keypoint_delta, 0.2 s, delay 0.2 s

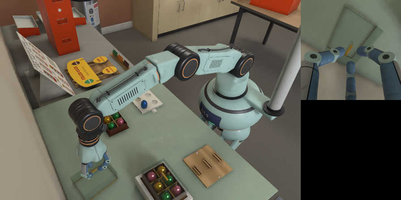R -174 704 415, -5 100 -5, 68 0 -73, 27, tips 0 -21 146, 19 11 147, -19 11 147. Base. Camera 800, 2 68 74, 100 -3 0

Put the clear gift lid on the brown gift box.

R498521502512500487490500511t500509500i491495499m507497500
